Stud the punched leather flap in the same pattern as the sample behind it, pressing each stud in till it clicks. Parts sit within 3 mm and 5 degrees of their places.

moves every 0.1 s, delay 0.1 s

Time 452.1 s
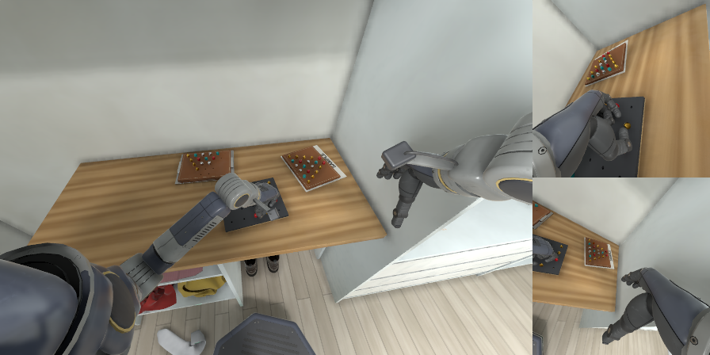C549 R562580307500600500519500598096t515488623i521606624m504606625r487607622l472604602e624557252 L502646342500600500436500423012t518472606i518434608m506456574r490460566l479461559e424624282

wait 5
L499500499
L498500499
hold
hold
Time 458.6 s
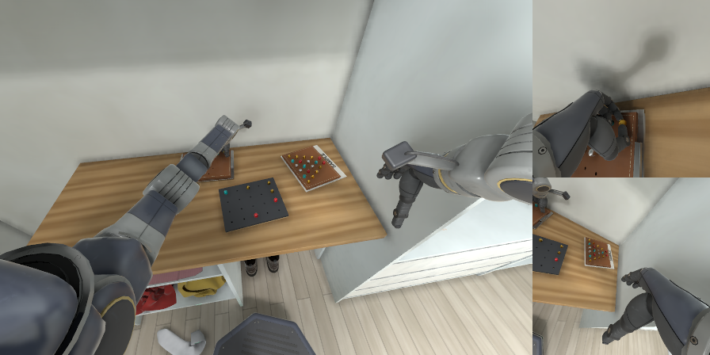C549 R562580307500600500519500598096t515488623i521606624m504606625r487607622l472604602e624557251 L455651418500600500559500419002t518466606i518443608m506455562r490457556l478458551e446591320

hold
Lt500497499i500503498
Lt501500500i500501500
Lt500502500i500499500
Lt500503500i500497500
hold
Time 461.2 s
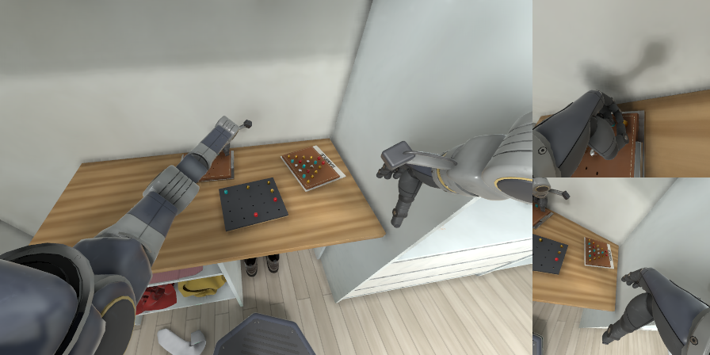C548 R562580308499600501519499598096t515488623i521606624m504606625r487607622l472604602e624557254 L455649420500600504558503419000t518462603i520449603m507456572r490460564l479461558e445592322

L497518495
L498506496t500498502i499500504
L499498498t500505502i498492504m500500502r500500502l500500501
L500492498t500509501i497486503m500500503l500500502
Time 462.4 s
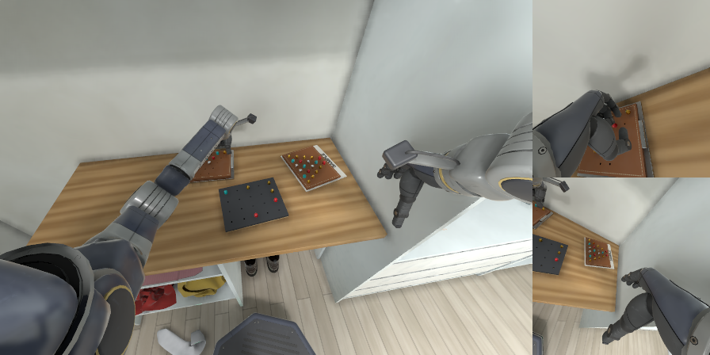C549 R562580307500600500519500598096t515488623i521606624m504606625r487607622l472604602e624556252 L464633402500600501535501406011t517471606i518434608m507456574r490460566l479461560e430601311

L520498465499519500500
L520501465499518500500
L520504465500518499500e491514482
L520507465500519499500
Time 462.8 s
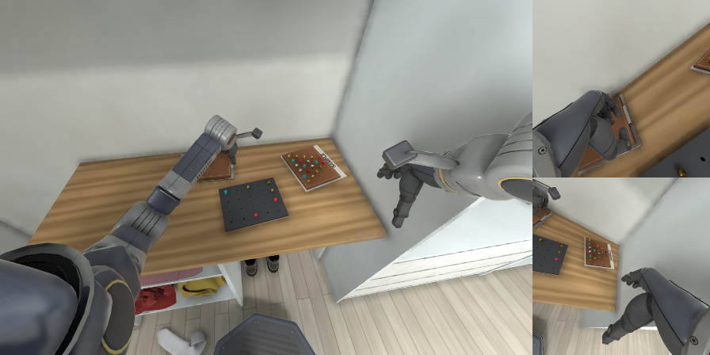C549 R562580307500600500519500598096t515488623i521606624m504606625r487607622l472604602e624556252 L472632387500600500507500400011t517471606i518434608m507456574r490460566l479461560e425609303

L519512466499518500500
L518516469499516500500
L515520475500513500500
L510522481500510500500
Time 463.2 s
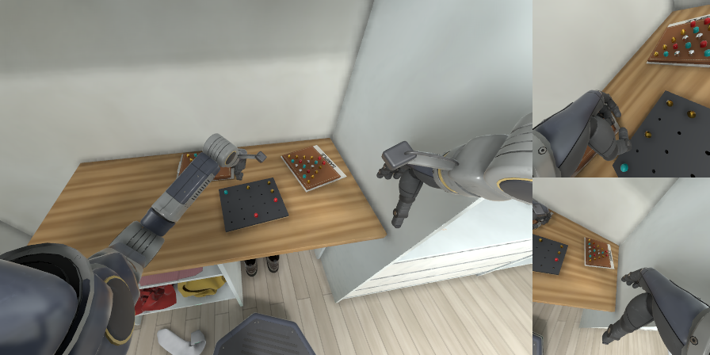C549 R562580307500600500519500598096t515488623i521606624m504606625r487607622l472604602e625557252 L481638373500600500481500402011t517471606i518434608m507456574r490460566l479461560e424617294

L505519489500506500500
L502514495
L500508498
hold
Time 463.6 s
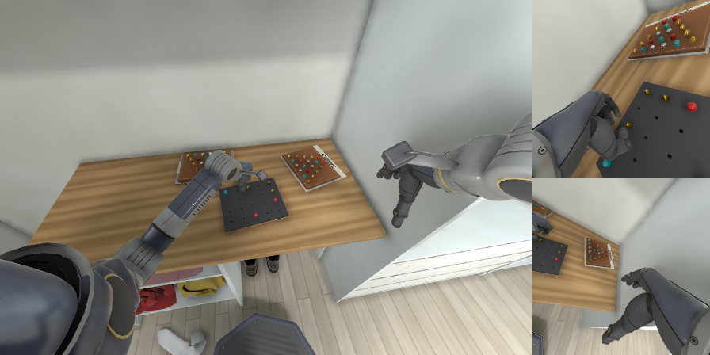C549 R562580307500600500519500598096t515488623i521606624m504606625r487607622l472604602e624557252 L483646369500600500474500403011t517471606i518434608m507456574r490460566l479461560e424620289

hold
hold
hold
L500508500
L500515501t500496500i500504500e500501498
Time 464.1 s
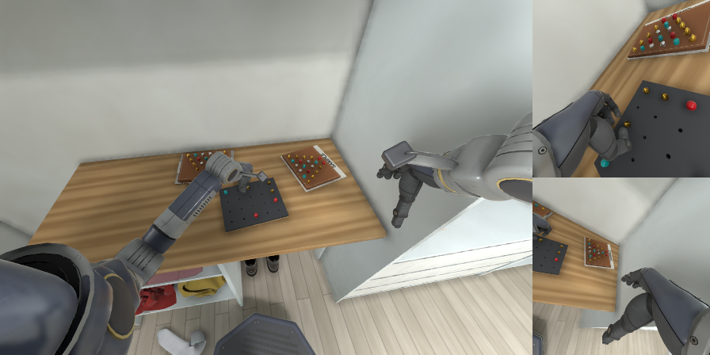C549 R562580307500600500519500598096t515488623i521606624m504606625r487607622l472604602e624557252 L483647369500600500474500403011t517471606i518434608m507456574r490460566l479461560e424620289

L500513501t500495500i500505500
L499508500i500505500
Li501505500
Li501505500
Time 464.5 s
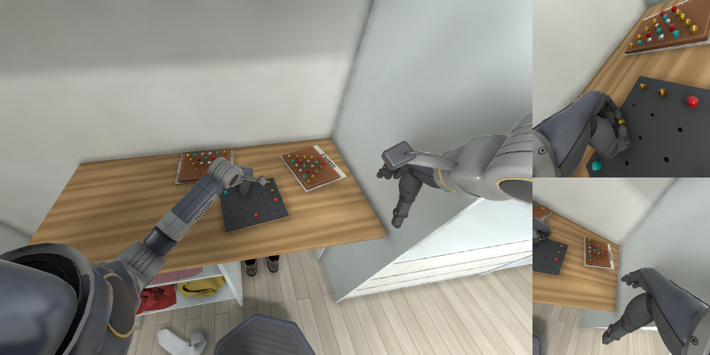C549 R562580307500600500519500598096t515488623i521606624m504606625r487607622l472604602e624557252 L483652369500600500474500403004t517467606i518439607m507456574r490460566l479461560e424621288

Lt500499500i500504500
Lt500500499i500501499
L500497499t501496497i501504497m500500497r500500498l500500498
L499492499t501491495i501507495r500500497l501500497
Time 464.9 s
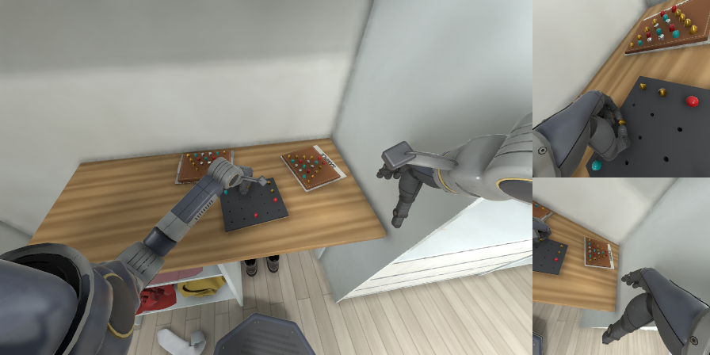C549 R562580307500600500519500598096t515488623i521606624m504606625r487607622l472604602e624557252 L483652369500600500474500403003t517467606i518442607m507456574r490460566l479461560e424621288

L498485501i501508496m500500497
L496480504500499500500t501492497m500500497r500500497l501499497
L492477510500497500500t501496499i501505499m500500497r500500497
L486475517500495500500t500497499i500504499m500500497l500500498
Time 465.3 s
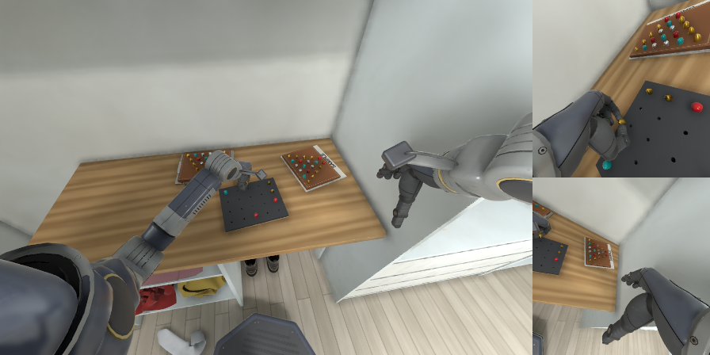C549 R562580307500600500519500598096t515488623i521606624m504606625r487607622l472604602e624557252 L481644372500600500476500403001t518466606i518442607m507456569r491460561l479460555e424618292

L479477526500493500500i501504499m500500497r500500497l500500498
L474481532500492499500i501504498m500500497l500500498
L470486536500491499500m500500497r499499497l500499498e495480521
L469491538500490500500e497479520
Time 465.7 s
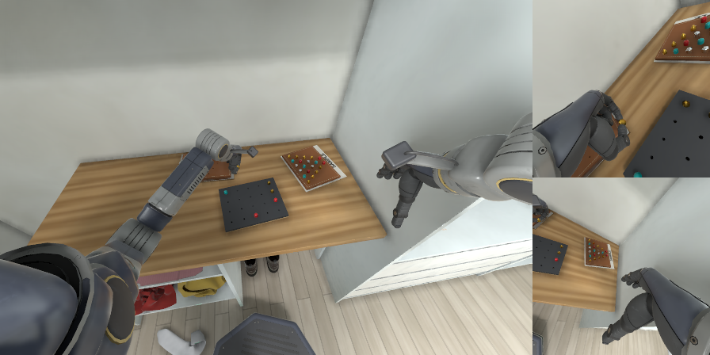C549 R562580307500600500519500598096t515488623i521606624m504606625r487607622l472604602e624557252 L472636384500600500486500401001t518466606i519442608m507456566r491460558l479460553e423612298

L470497538500489500500t500496498m500499498l500499498e502481519
L470502537501489500500t501495498i501506497m500499498r500499499e504483517
L472508535501491500500t501494497i501507496r500498499l500499499
L475513531501492500500t501493497i501508496
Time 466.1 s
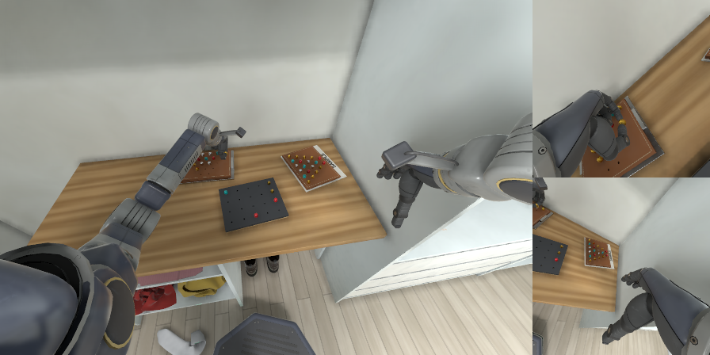C549 R562580307500600500519500598096t515488623i521606624m504606625r487607622l472604602e625557252 L459636401501600499502499400002t518466606i519443607m507455563r490459557l478459551e423604307

L481518522501494500500t501492496i502508495
L487520514501496501500t501490496i502509495
L494518507501497501500
L498513502t500491496
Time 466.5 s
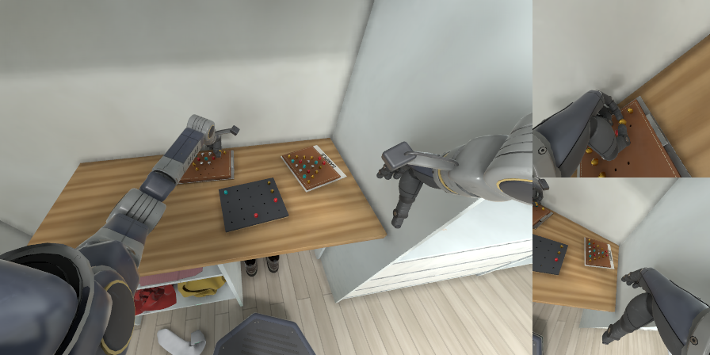C549 R562580307500600500519500598096t515488623i521606624m504606625r487607622l472604602e625557251 L452644411500600499511499401002t518465606i519443608m507455563r490458556l478458551e426600311

L499507499t500492497i501508496
Lt500496498i500505497r500499499
hold
hold
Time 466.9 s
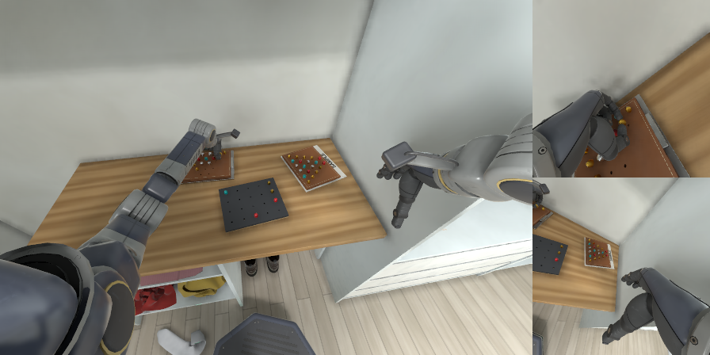C549 R562580307500600500519500598096t515488623i521606624m504606625r487607622l472604602e625557252 L452646411500600500511500401002t517466606i518443608m507455563r490457556l478458551e427601311

L500499499i501505498
hold
hold
L500503499500501500500
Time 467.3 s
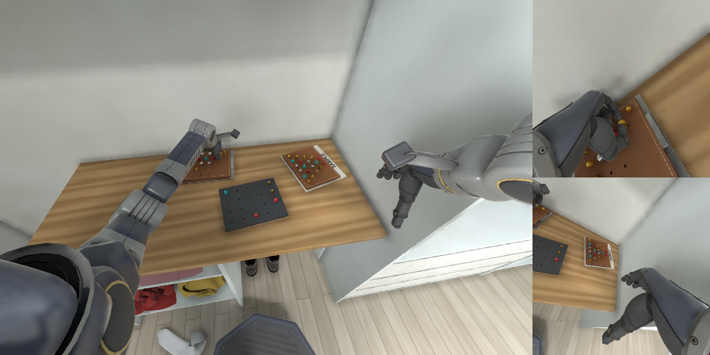C549 R562580307500600500519500598096t515488623i521606624m504606625r487607622l472604602e625557252 L452646411500600500511500401002t517466606i519443608m507455563r490457555l478458551e427601311

L499507499500502500500
L499507499
L500505499
L500505499
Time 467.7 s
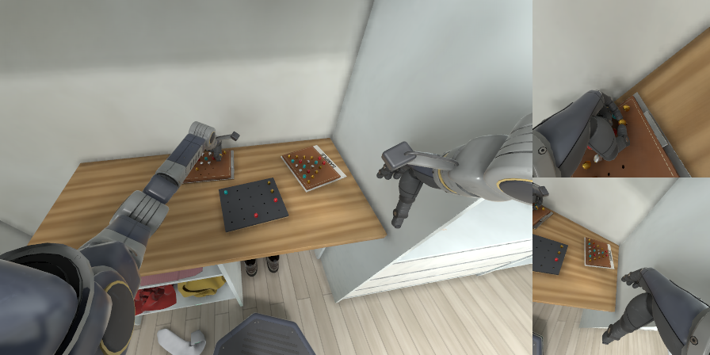C549 R562580307500600500519500598096t515488623i521606624m504606625r487607622l472604602e625557252 L452649411500600500510500400002t517466606i519443608m507455563r490457555l478458551e427601310

L500504499
hold
L500500498
Li501505497
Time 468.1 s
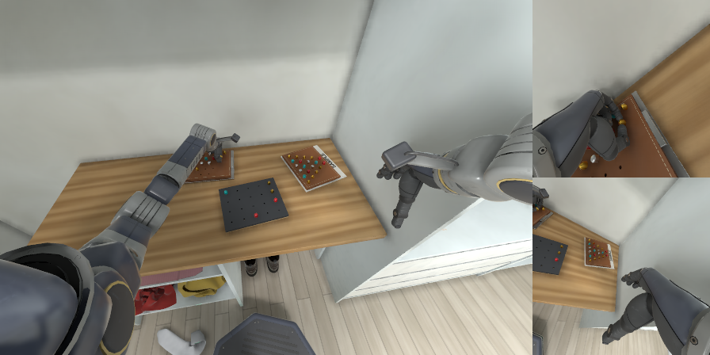C549 R562580307500600500519500598096t515488623i521606624m504606625r487607622l472604602e625557252 L452651411500600500510500400002t517466606i519443608m507455563r490457555l478458551e428602310

hold
Lt501497499i501504498
Lt500499500i500501500
Lt500501500i500499500
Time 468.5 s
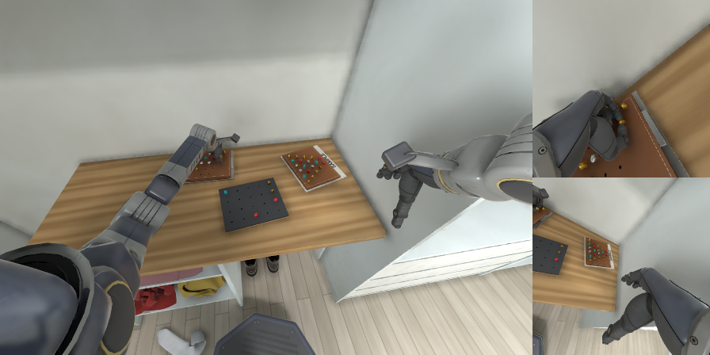C549 R562580307500600500519500598096t515488623i521606624m504606625r487607622l472604602e625557252 L452651411500600500510500400002t518466606i519443608m507455563r490457555l478458551e428602310

Lt500502500i500498500
Lt500502499
Li500499500
L500498499t500501500i500498500m500500501r500500501
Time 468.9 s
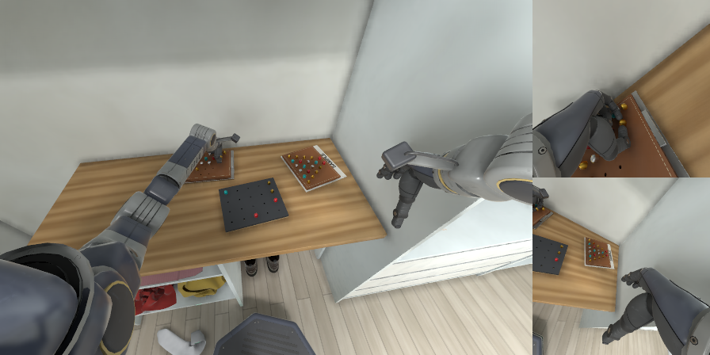C549 R562580307500600500519500598096t515488623i521606624m504606625r487607622l472604602e625557252 L452651411500600500510500400006t518468606i519441608m507455563r490457555l478458551e428602310

L500494499t500499501m500501505r500501502l500500503
L500490499t500496501i500505500m499501511r500503510l501503509
L500490499t500495500i500505500
L501492498t500495500i500505500r500501507
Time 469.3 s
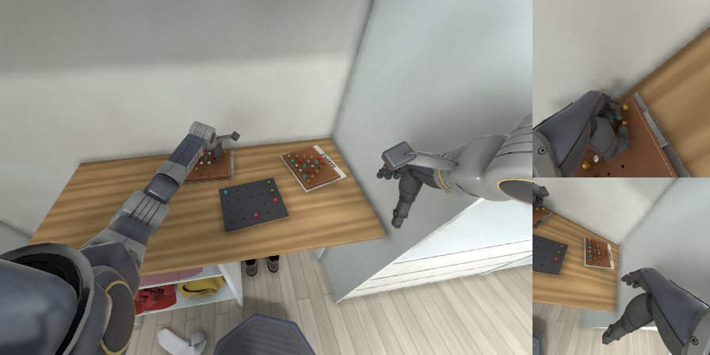C549 R562580307500600500519500598096t515488623i521606624m504606625r487607622l472604602e625557252 L452648411500600500510500400001t518465607i519443608m506457573r490460564l479461558e427601310

Li501505500m500500502
Li501505499
Lt500498500
L500500499t500498500
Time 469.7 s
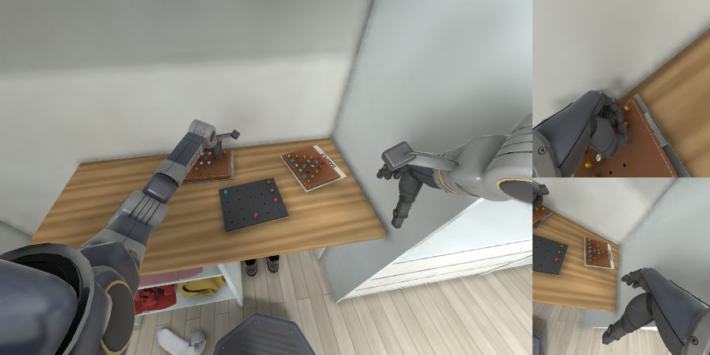C549 R562580307500600500519500598096t515488623i521606624m504606625r487607622l472604602e625557252 L452647411500600500510500400000t518462607i520448608m506457574r490460566l479461560e427601310

L500502499t500496500
L500504499t500495500
L499506498t501493495i501507496m500500499r500500499l500500499
L499511497t501496497i501505498m500500497r500500497l501500497
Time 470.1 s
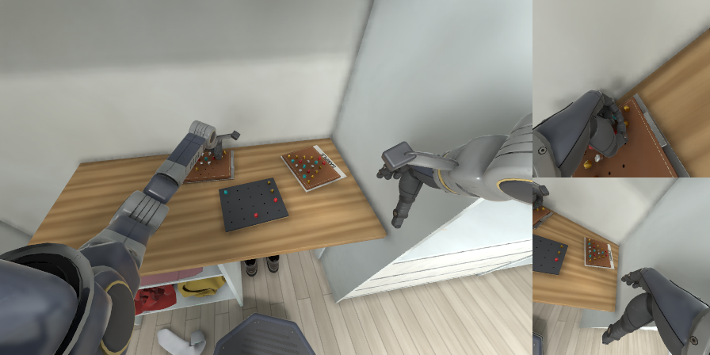C549 R562580307500600500519500598096t515488623i521606624m504606625r487607622l472604602e624557252 L452648411500600501509501400000t517460607i520448607m506457574r490460566l479461560e427602310

L498516497
L497521495t500497499i500503500m500500497r500500498l500499498
L497526494m500500499
L497529494
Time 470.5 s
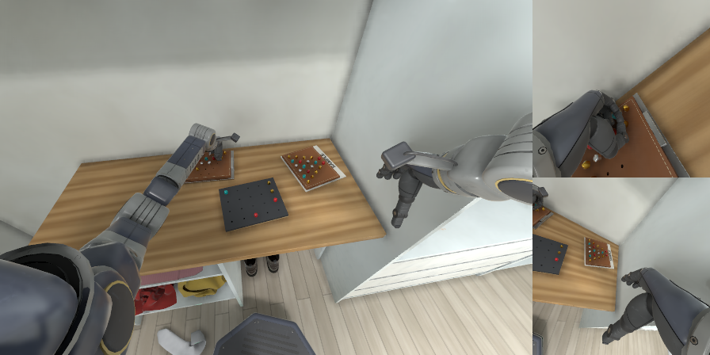C548 R562580308499600501519500598096t515488623i521606624m504606625r487607622l472604602e624557253 L451649412501600503509503400000t518461604i520449604m506457571r490460563l479460557e427603311

L497529494
hold
hold
L498517495t501497502i500501503m500500501r500500501l500500501e499500500
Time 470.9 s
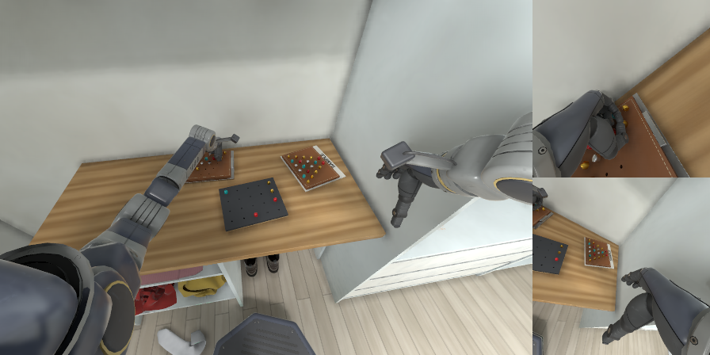C548 R562580308499600501519500598096t515488623i521606624m504606625r487607622l472604602e624557254 L451649413501600504509504400000t518461603i520449604m506457571r490460563l479460557e427603311

L499506497t500502503i499495504m500500502
L499499499t500509503i498488504m500500502r500500502l500501502
L500491499t500511503i498486503m500500502r500500502l500500502
L502482497500501500500i497486503m500500502l500500501
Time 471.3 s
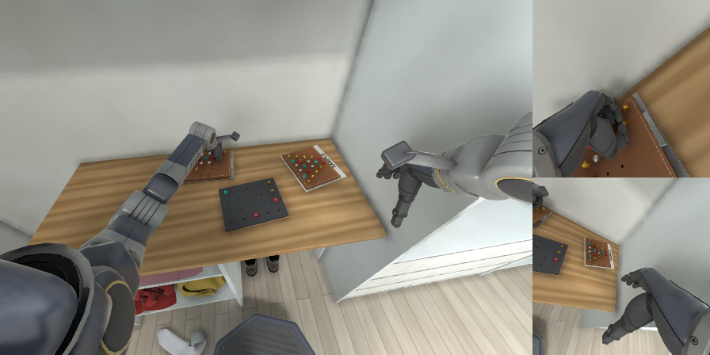C549 R562580307500600500519500598096t515488623i521606624m504606625r487607622l472604602e625557251 L452648411500600500510500400005t518468607i518439607m506457573r490460565l478461559e427601310

L506476493500502500500t500504500i499495501l501500501
L514475487500504500500i500499500
L522476481500506500500
L530480474500509500500
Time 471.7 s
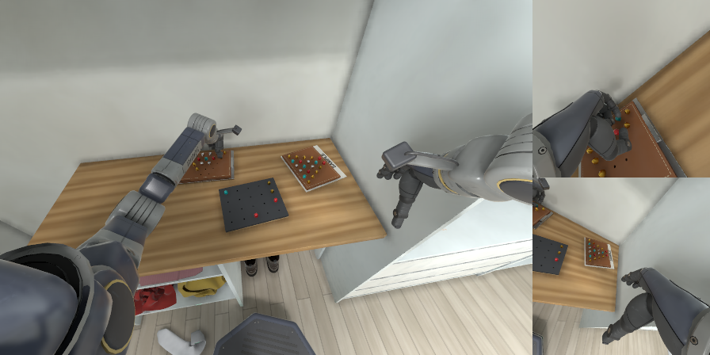C549 R562580307500600500519500598096t515488623i521606624m504606625r487607622l472604602e625557252 L458637406500600500504500400011t518472607i518434608m506457574r490460566l479461560e425601309

L537483469500511500500e497506494
L540489466499512500500
L541493465499512500500
L542497465499512500500
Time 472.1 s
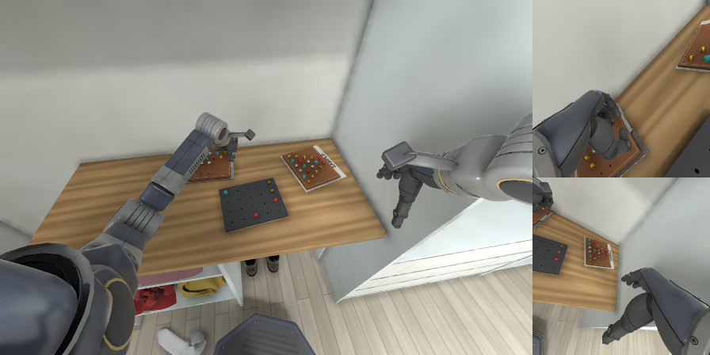C549 R562580307500600500519500598096t515488623i521606624m504606625r487607622l472604602e625557252 L475632391500600500486500401011t518472607i518434608m506457574r490460566l479461560e425606306

L542500465499512500500
L541505466500512500500e506509495
L540509466500512500500e506508495
L538513468499512499500
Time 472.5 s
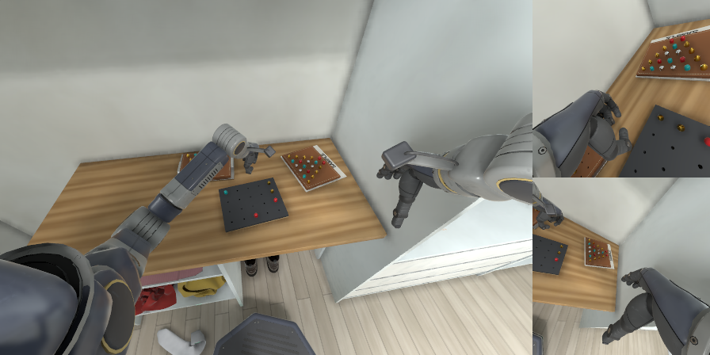C549 R562580307500600500519500598096t515488623i521606624m504606625r487607622l472604602e624557252 L491633378499600500470500405011t518472607i518434608m506457574r490460566l479461560e427609304

L534517471499510499500
L526521478500508500500
L518522485500505500500
L509518491500503499500
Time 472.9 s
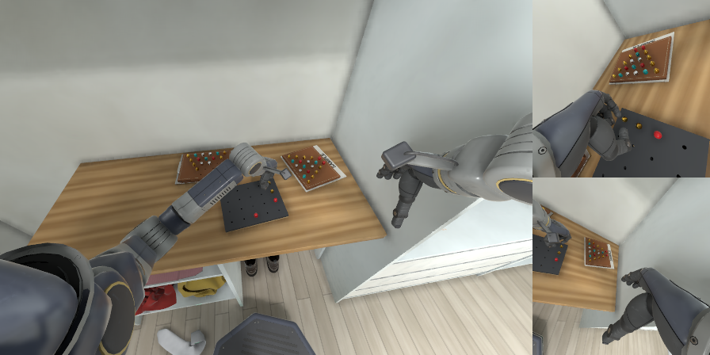C549 R562580307500600500519500598096t515488623i521606624m504606625r487607622l472604602e624557252 L505643366500600500456500410011t518472607i518434608m506457574r490460566l479461560e432615300

L503513496
L500507498
L499502499500500500500
hold
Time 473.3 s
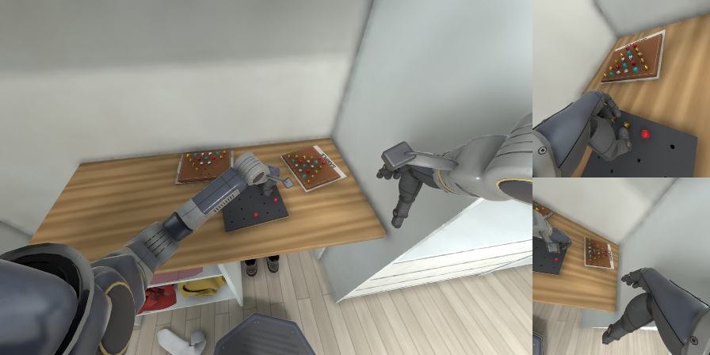C549 R562580307500600500519500598096t515488623i521606624m504606625r487607622l472604602e624557252 L506647365500600500455500411011t518472607i518434608m506457574r490460566l479461560e432616298

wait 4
L499499500
hold
hold
hold
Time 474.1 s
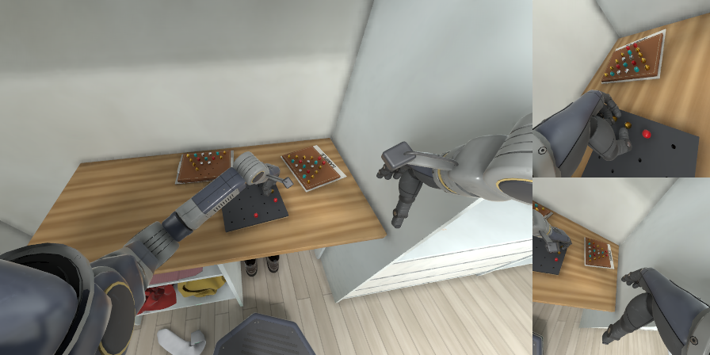C549 R562580307500600500519500598096t515488623i521606624m504606625r487607622l472604602e624557252 L506646365500600500455500411011t518472607i518434608m506457574r490460566l479461560e432616298

L499508499
L499516499t500496500i500504500
L499514499t500495500i500505500e499503497
L500508499i500505500e498500500
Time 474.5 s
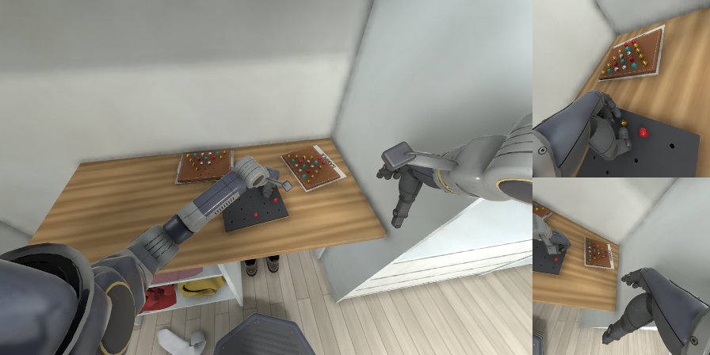C549 R562580307500600500519500598096t515488623i521606624m504606625r487607622l472604602e624557252 L506651365500600500455500411007t518469607i518437608m506457574r490460566l479461560e432618296

Li501505500
Lt500499500i501505501
Lt500498500
Lt500501499i500501499
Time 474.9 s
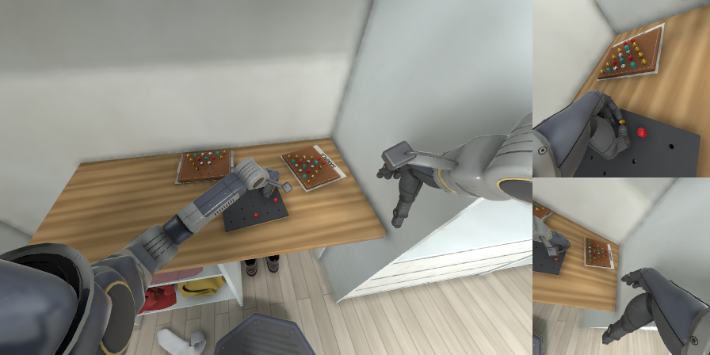C549 R562580307500600500519500598096t515488623i521606624m504606625r487607622l472604602e624557252 L506652365500600500455500411003t517467607i519442608m506457574r490460566l479461560e431617296

L499498498t501496497i501504497m500500498r500500498l500500498
L499492498t501492495i501508495m500500497r500500497
L497484501i501507496m500500497l500500497
L494479503500498500500t500497499i500504499m500500497r500500497
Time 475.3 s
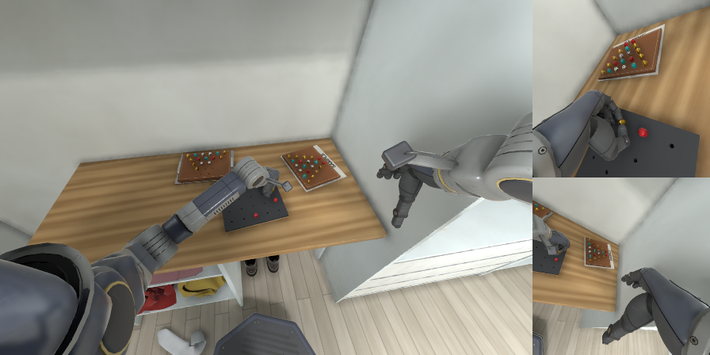C549 R562580307500600500519500598096t515488623i521606624m504606625r487607622l472604602e624557252 L505648365500600500455500411001t518466605i519443607m506457572r490460563l479461557e431617297

L486476508500496500500t500498499i500502499m500500497r500500497l501499498
L477475513500494500500m500500497r500500497l501499498
L468477519500491500500m500500497r500500497l500499498
L461480524500489500500t500496499i501506498m500500497l500500498
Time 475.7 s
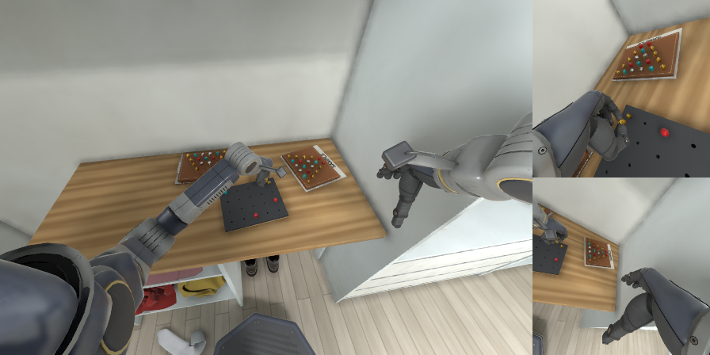C549 R562580307500600500519500598096t515488623i521606624m504606625r487607622l472604602e624557252 L498639370500600500462500407001t518465605i518442607m506457568r491460560l479460555e429614300

L457485527500488500500m500500497r499499497l500500498e488489506
L455490528500488501500e487488506
L455493528501487501500m500499498l500499498e490490505
L456497527501487500500e492492504
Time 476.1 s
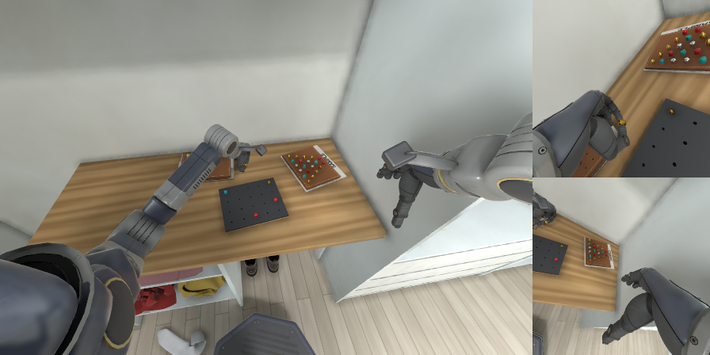C549 R562580307500600500519500598096t515488623i521606624m504606625r487607622l472604602e625557252 L479633383500600500480500402001t517466606i518443608m506457565r490459557l479459553e425610302

L456501527500487500500m500499498r500499499e493492504
L456505527500488500500e495492505
L459510526501488500500e497493504
L463515523501489501500t501495498r500498499
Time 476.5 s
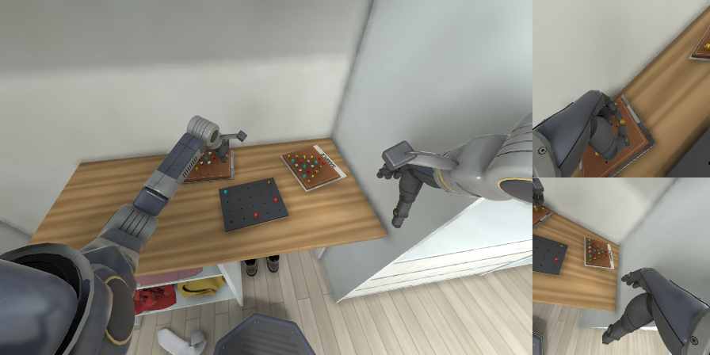C549 R562580307500600500519500598096t515488623i521606624m504606625r487607622l472604602e625557252 L458636397500600500502500400002t517466606i518443608m506455563r490458556l478459551e421605304

L471519517501492501500t501494497i501506496
L481520511501495500500t501493497i501507496
L490518506500497500500t501492496i501508495
L496513502t501495498i501505497
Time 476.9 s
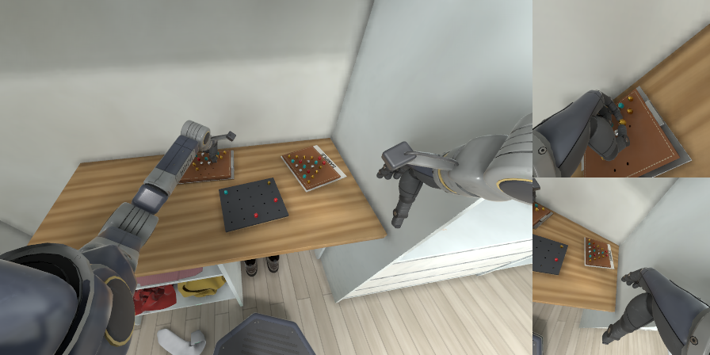C549 R562580307500600500519500598096t515488623i521606624m504606625r487607622l472604602e625557252 L449645403500600499511499401002t517466606i518443608m506455563r490457556l478459551e422605305

L499506499t501496499i501505498
L500501498501500500500
L500500499t501496498
hold
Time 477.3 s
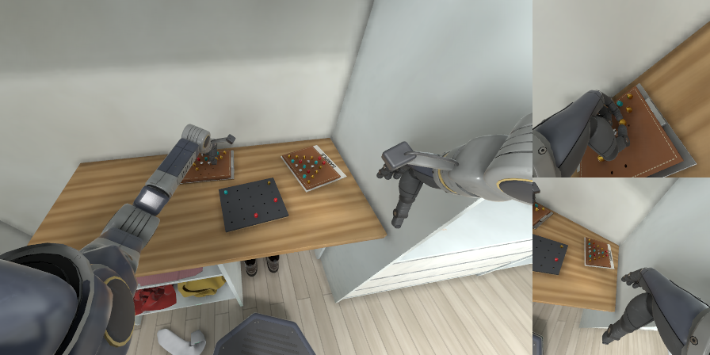C549 R562580307500600500519500598096t515488623i521606624m504606625r487607622l472604602e625557252 L448646403500600500511500401002t518466606i519443608m506455563r490457556l478459551e422606304

hold
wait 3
L501499498
hold
hold
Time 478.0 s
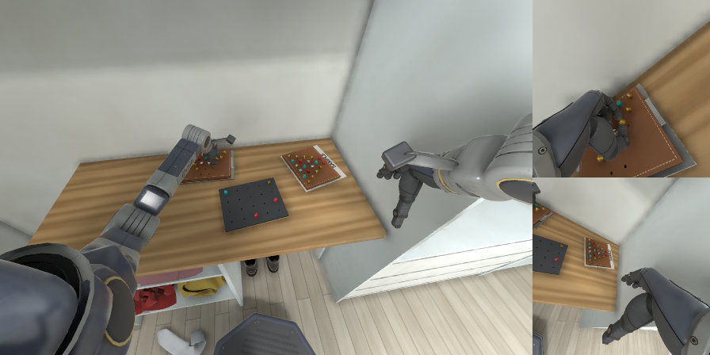C549 R562580307500600500519500598096t515488623i521606624m504606625r487607622l472604602e625557252 L449646403500600500511500401002t518466606i519443608m506455563r490457556l478459551e422606304

hold
L499503499
L499506499
L499507499
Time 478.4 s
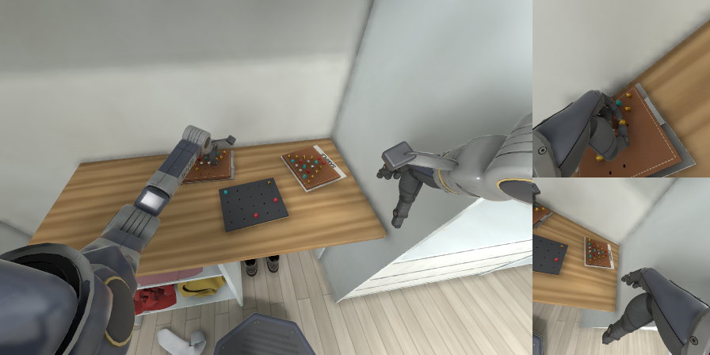C549 R562580307500600500519500598096t515488623i521606624m504606625r487607622l472604602e625557252 L448648403500600500511500401002t518466606i519443608m506455563r490457556l478459551e422606304

L500506500
L500504499
L500503499
hold
